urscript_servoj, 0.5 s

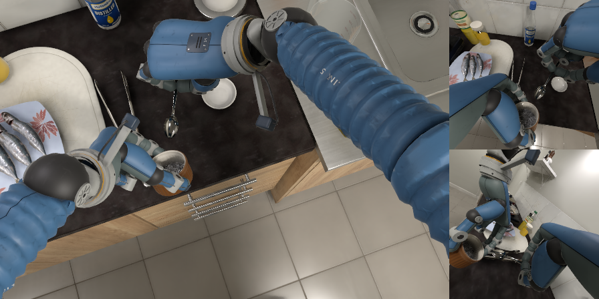R joints 125 -14 -1 67 -107 39 79, 867 28 1112, 18 11 -98, 48 86 19, 0, tips 29 62 176, 34 85 178, 11 70 112, -19 66 99. L joints 122 25 40 91 125 40 -99, 723 104 1053, -30 -56 -77, -75 -35 55, 80, tips 26 -20 198, 42 -126 200, 11 -126 200, -19 -68 90. Torso joints 347. Camera 516 55 1898, 24 -9 -97, -33 -94 1
servoj([2.1805, -0.2397, -0.0096, 1.1750, -1.8757, 0.6823, 1.3757]) # right
rq_move(255) # right
set_thumb([0.029, 0.062, 0.176]) # right
set_index([0.034, 0.085, 0.178]) # right
set_middle([0.011, 0.070, 0.112]) # right
set_ring([-0.019, 0.066, 0.099]) # right
servoj([2.1303, 0.4323, 0.7011, 1.5854, 2.1794, 0.7033, -1.7307]) # left
rq_move(122) # left
set_thumb([0.026, -0.020, 0.198]) # left
set_index([0.042, -0.126, 0.200]) # left
set_middle([0.011, -0.126, 0.200]) # left
set_ring([-0.019, -0.068, 0.090]) # left
set_torso([0.347])

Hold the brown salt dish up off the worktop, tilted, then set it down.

servoj([2.2074, -0.2304, 0.0517, 1.2586, -1.8297, 0.6209, 1.3014]) # right
set_thumb([0.030, 0.065, 0.175]) # right
set_index([0.033, 0.083, 0.177]) # right
servoj([1.8351, 0.4374, 0.9768, 1.1024, 2.4734, 1.2281, -2.3040]) # left
rq_move(146) # left
set_thumb([0.028, -0.037, 0.196]) # left
set_index([0.041, -0.117, 0.199]) # left
set_middle([0.011, -0.118, 0.198]) # left
